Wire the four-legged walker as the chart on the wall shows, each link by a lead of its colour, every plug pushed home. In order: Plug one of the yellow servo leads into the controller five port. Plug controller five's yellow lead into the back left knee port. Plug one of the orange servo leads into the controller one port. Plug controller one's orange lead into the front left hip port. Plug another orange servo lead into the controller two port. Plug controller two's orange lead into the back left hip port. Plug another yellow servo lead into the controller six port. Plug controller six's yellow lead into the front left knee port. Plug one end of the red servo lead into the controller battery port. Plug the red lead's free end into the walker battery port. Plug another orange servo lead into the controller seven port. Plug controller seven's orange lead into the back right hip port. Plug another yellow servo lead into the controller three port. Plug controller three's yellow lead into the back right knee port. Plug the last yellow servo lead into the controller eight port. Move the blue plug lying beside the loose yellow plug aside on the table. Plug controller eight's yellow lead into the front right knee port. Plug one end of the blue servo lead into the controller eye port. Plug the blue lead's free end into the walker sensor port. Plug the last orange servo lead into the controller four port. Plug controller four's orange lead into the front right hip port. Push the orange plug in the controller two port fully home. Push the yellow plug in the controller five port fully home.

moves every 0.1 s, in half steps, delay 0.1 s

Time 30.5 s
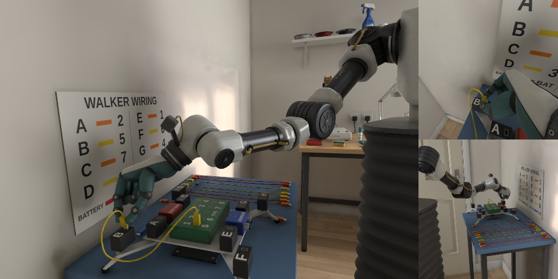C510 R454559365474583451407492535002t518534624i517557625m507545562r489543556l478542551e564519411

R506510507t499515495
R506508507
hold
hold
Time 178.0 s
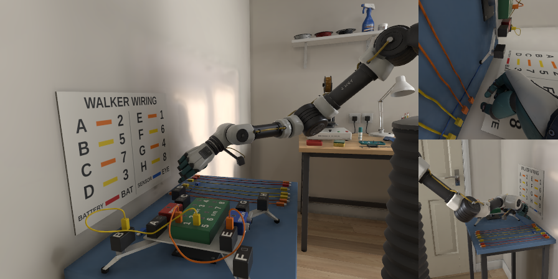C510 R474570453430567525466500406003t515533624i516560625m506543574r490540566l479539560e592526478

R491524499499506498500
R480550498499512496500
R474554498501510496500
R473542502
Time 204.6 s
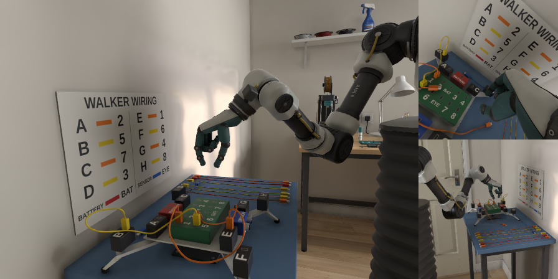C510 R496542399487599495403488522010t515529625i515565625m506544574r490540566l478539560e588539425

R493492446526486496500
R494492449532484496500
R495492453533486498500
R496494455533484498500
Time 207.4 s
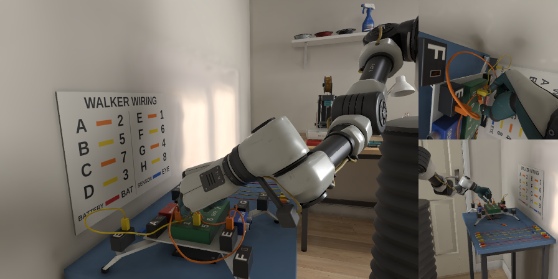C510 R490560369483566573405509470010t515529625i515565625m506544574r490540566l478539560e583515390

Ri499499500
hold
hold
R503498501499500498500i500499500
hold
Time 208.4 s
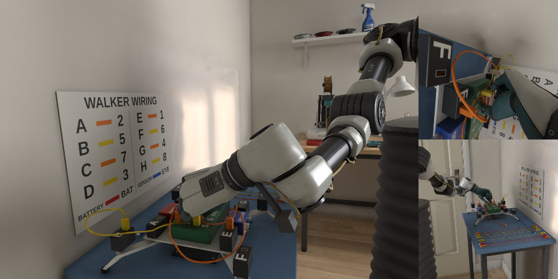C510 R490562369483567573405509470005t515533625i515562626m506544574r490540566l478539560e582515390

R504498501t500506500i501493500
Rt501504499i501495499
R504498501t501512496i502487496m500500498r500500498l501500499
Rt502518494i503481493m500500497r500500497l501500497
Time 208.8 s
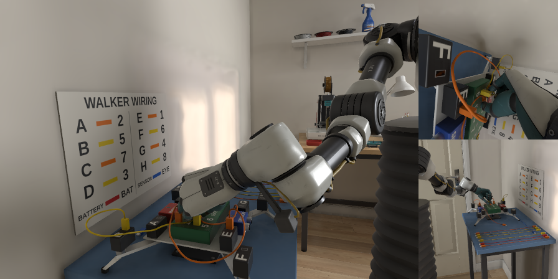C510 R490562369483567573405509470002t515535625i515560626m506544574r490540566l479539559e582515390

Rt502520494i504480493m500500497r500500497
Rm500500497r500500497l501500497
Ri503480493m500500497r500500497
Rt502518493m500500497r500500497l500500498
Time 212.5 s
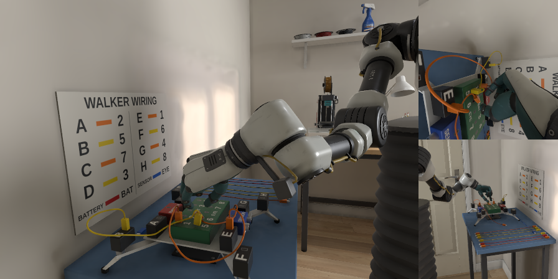C510 R491556370482578559404497474010t515529624i515565626m506544574r490541566l479539559e587523394

R501498497519486494500
R501498496519486494500
R501498497513490496500
hold
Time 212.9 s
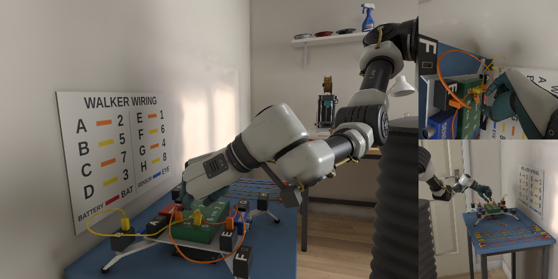C510 R490556369478571567407505464010t515530624i515565626m506544574r490541566l479539559e587522393

R504500501
R504504499
R502510499
R502512499
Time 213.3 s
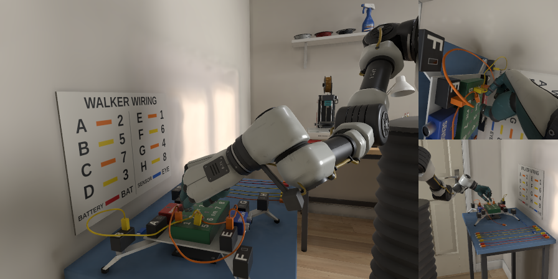C510 R490557369477570568408507462010t515530624i515565626m506544574r490541566l479539559e587522393

R503510501
R504512501
R503512501
R502512499
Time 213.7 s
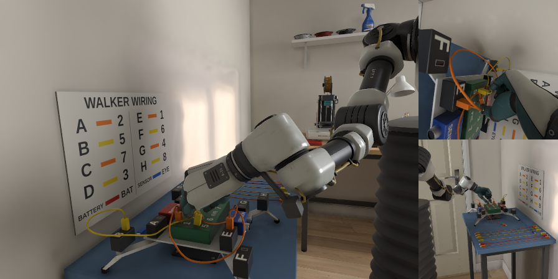C510 R490560369477570568408507462010t515530624i515565626m506544574r490541566l479539559e587522393

R502506499i500499500
hold
hold
Rt500505500i500494500
hold
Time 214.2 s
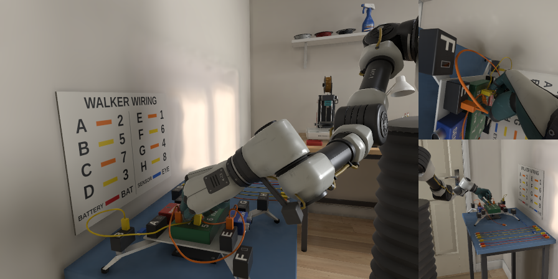C510 R490562369477570568408507462009t515530624i515564626m506544574r490541566l479539559e587522393

Rt500505500i501493499
Rt500504500i501491499
Rt500501500i501495499
Rt501506498i502490497m500500499r500500499l500500499
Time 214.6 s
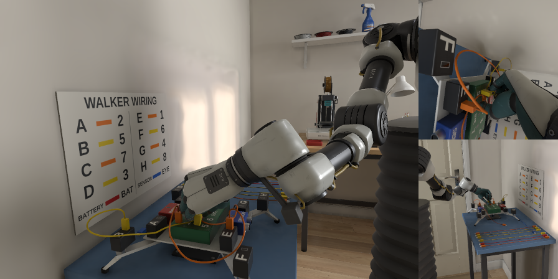C510 R490562369477570568408507462003t515534625i515560626m506544574r490541566l479539559e586522393

Rt501511497i502486496m500500497r500500497l500500497
Ri502487496
Rm500500497r500500497l501500497
Rm500500497r500500497
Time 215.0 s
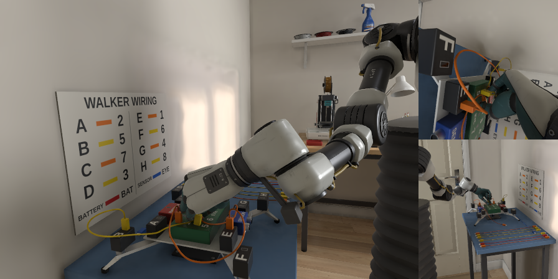C510 R490562369477570568408507462002t515534625i516558626m506544572r490541563l479539557e586522393

Rm500500497l501501498
Rm500500497r500500497l500500498
hold
Rm500500497r500501497l500500498
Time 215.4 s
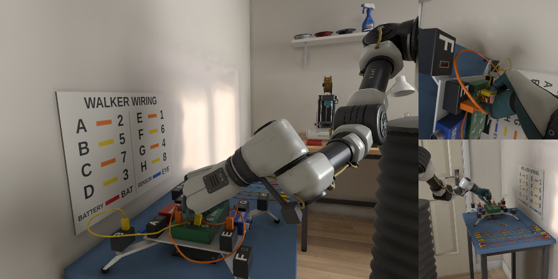C510 R490562369477570568408507462002t515534625i516558626m506544568r490540560l479540554e586522393

R507500502501500502500
R507500508499500504500m500500497r500501498l500501498
R508500512497498505500
R509500516497498505500m500501497r499501499l500501499
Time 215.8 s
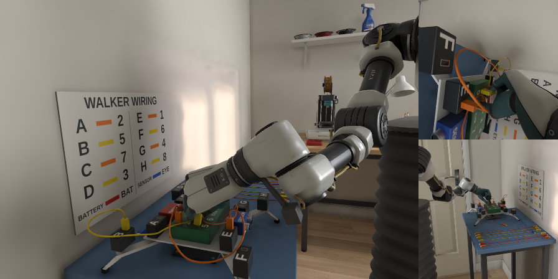C510 R490562370476570568408505462002t515534625i516558626m506545565r490541557l479540552e587523394

R509500516497500505500
R507502517500500506500
R506502513499500504500
hold
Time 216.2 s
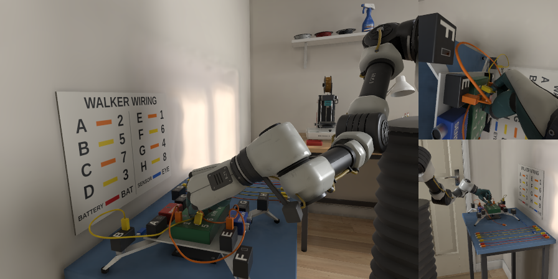C510 R491562373473570566408500462003t515534625i516558626m506546563r490542556l478541551e590527397

R506500504
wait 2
Rt501512496i502486495r500501499
Rt501517494i503482493m500499501
Ri503481493
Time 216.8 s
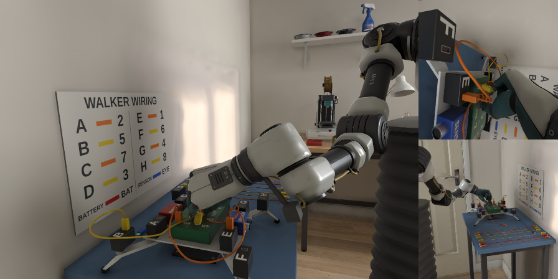C510 R491562373472570566408500462002t515535625i516558626m506546563r490543556l478541551e590528397

Rl500501500
Rm500500499
hold
hold
R503496503
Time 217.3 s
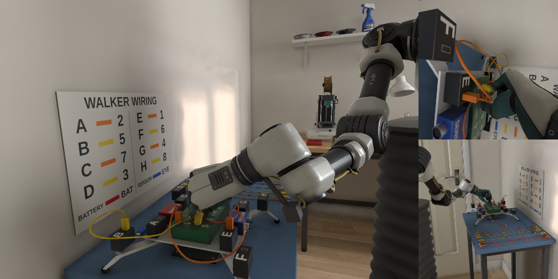C510 R491562373473570566408500462001t515535625i516558626m506545563r490543556l478542551e590528397

R504490505
R504480507
R502470508t501515495i503484494
R502460506t501510497i502489496
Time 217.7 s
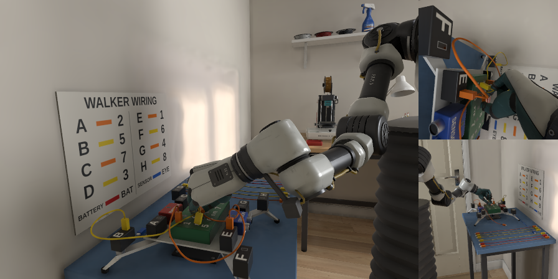C510 R491560374473570566408500462001t515535625i516558626m506545562r490543556l478542551e591528398

R501458504t501508498i502490497m500500501
R503470501r500500501l501499501
Rm500500501
Rm500500501
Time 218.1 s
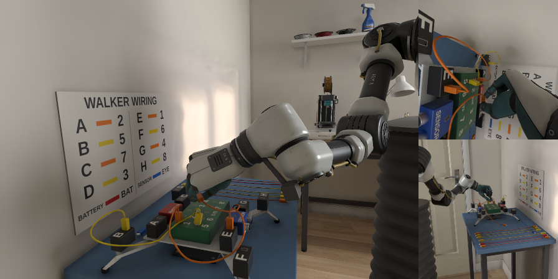C510 R491554375473570566408500462003t516533625i516557626m506545563r490543557l478541552e590528397

R502496499
hold
R504498505
R507504515
R507516523
R507530527
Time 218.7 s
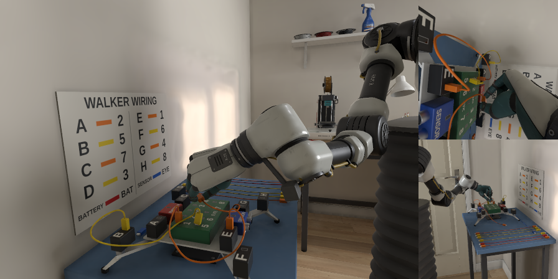C510 R491555376473570566408500462003t516533625i516557626m506545564r490543557l478541552e591529398

R505532522
R506518511
hold
hold
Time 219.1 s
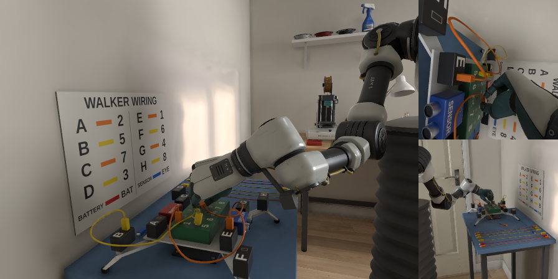C510 R492560380473570566408500462003t516533625i516557626m506545564r490543557l478541552e592532402

hold
R502496499t500512496i501489496
Rt501514495i502487495
Ri502486495m500500499r500500499l500500499
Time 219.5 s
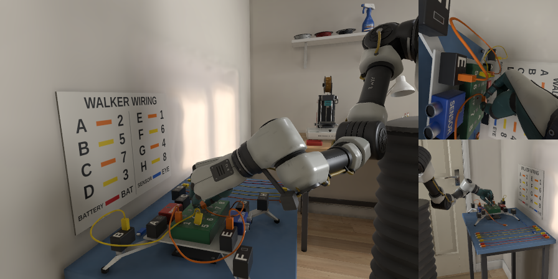C510 R492560380473570566408500462002t516534625i516557626m506545564r490543557l478541552e592532401

hold
hold
Rt501515496i503485495l500501500
hold
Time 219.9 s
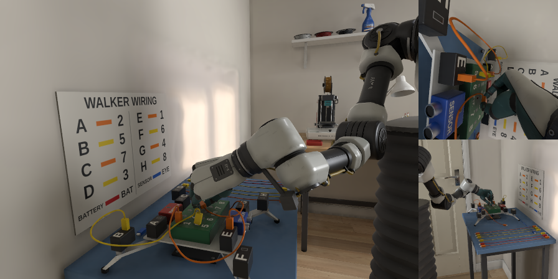C510 R492560380473570566408500462002t516534624i516557626m506545563r490543556l478541551e592532401

hold
hold
hold
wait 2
R504484505
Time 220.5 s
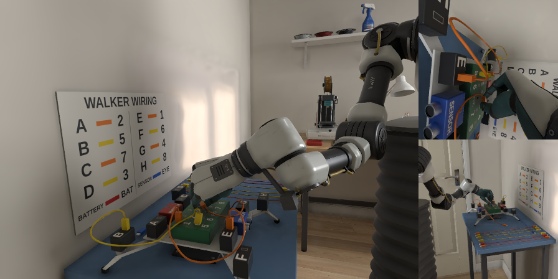C510 R492560380473570566408500462002t516534625i517557626m506545563r490543556l478542551e592532401

R505474515
R508468544497506499500
R512474576495512497500
R511490599490516495500
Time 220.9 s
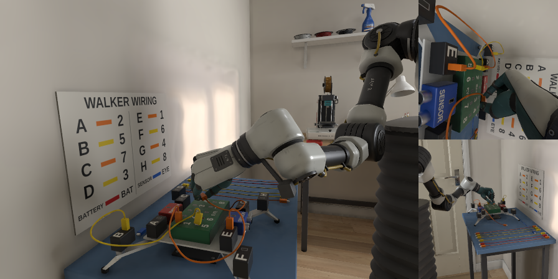C510 R493556386475571566407500464002t516534625i517557626m506545563r490543556l478542551e593533403

R512508610487518494500t501515495
R511520612487520494500
R509524611487520494500
R508526609488520495500
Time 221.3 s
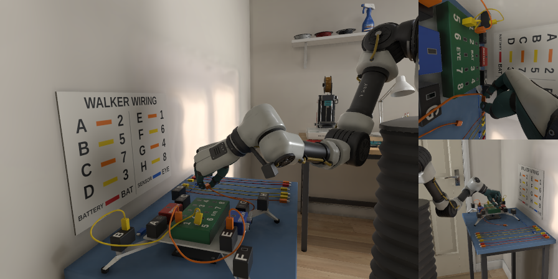C510 R495560410487578561403502477002t516534625i517557626m506545563r490543556l478542551e592541422

R509526611487518498500
R510530608487516500500
R509532604490514501500
R509542592492512502500
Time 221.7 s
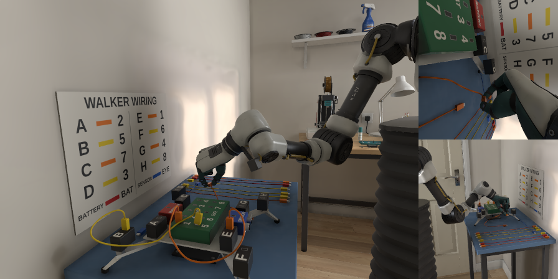C510 R497567432494583555401501489002t516534625i517557626m506545563r490543556l478542551e593543443

R506548572494510502500
R504550545
R503542522498504501500
R502528508
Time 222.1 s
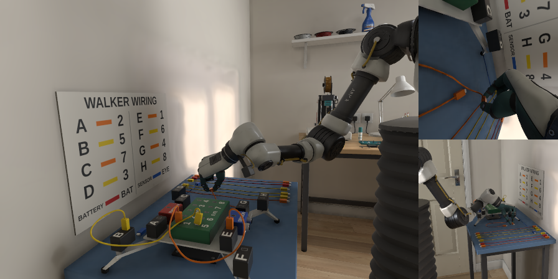C510 R497577443497585553400500493002t516534625i517557626m506545563r490543556l478542551e595543453

R503516501
hold
hold
hold
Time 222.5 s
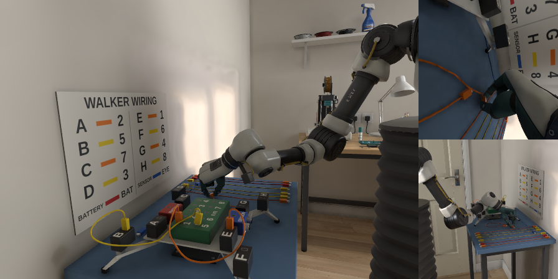C510 R497580443497585553400500494002t516534625i517557626m506545563r490543556l478542551e596543453

Rt501508498i500492498
Rt500501500i500499500
Rt500498500i500502500
Rt500496500i501504500
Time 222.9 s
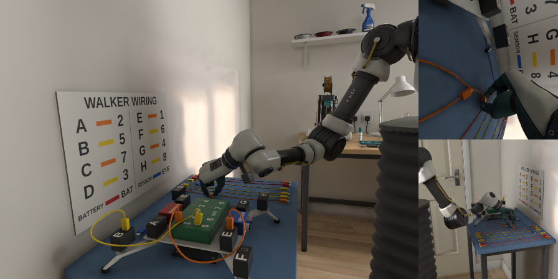C510 R497579443497585553400500494004t516533625i517559627m506545563r490543556l478542551e596543453

Rt500493499i500508499m500500502r500499502l500499501
Rt499495499i498506499m500498504r500499504l501498505
Rt499499499i498503499m500498507l501499503
Rm500498505r500499506l501499505
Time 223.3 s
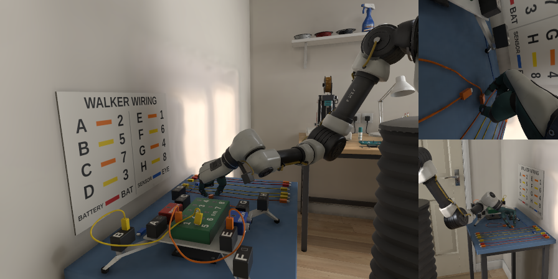C510 R497579443497585553400500494012t515527624i516565626m506543566r490542559l478540554e596543453

Rm500499504r500499505l501499504
Ri500499500m500500502r500499505
R501490497m500500502r500500502l500500502
R501480496m500501502r500500501l500500501
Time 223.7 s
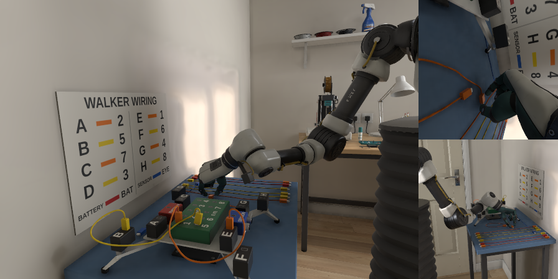C510 R497579443497585553400500494010t515528624i515565626m507542571r490540565l479539558e596543453

R501458489
R503430482m500501502
R503430482
R503458491
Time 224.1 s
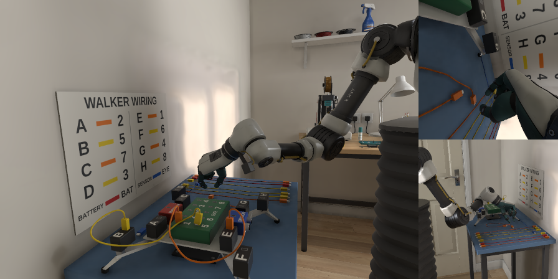C510 R497570441496585553400499494010t515528624i515565626m507543573r490541566l479539559e594543452

hold
hold
hold
hold
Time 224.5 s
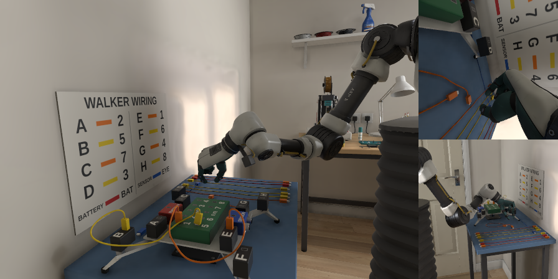C510 R497567440497585553400500494010t515528624i515565626m507543574r490541566l479539559e593542451

R513494489501496502500i500499499
R523490480503490501500t500504500i500495499m500501500
R528488476505478503500t500499500i499500500
R523490480508470504500t500505499i500496499
